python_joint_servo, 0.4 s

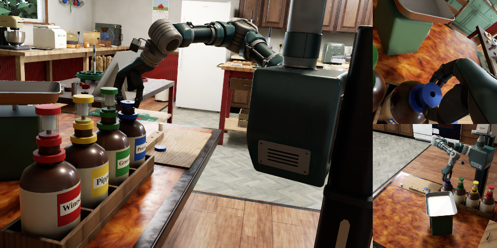R joints 117 33 -100 113 75 -79 83, 522 -12 997, 0 0 -100, 100 -2 0, 40, tips 15 19 124, 24 74 125, 6 74 125, -10 42 58, -21 41 52. Torso joints 576. Base. Camera -111 764 1202, 47 -84 -25, -86 -50 7
arm.servo_j([2.043, 0.571, -1.751, 1.975, 1.317, -1.387, 1.455])
arm.gripper.move(0.040)
arm.move_thumb(0.015, 0.019, 0.124)
arm.move_index(0.024, 0.074, 0.125)
arm.move_middle(0.006, 0.074, 0.125)
arm.move_ring(-0.010, 0.042, 0.058)
arm.move_little(-0.021, 0.041, 0.052)
torso.move(0.576)
base.move(0.000, 0.000, 0.000)

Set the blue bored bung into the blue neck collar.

arm.servo_j([2.041, 0.572, -1.751, 1.977, 1.316, -1.387, 1.457])
arm.gripper.move(0.045)
arm.move_thumb(0.015, 0.016, 0.124)
arm.move_index(0.024, 0.078, 0.125)
arm.move_middle(0.006, 0.077, 0.125)
arm.move_ring(-0.011, 0.042, 0.058)
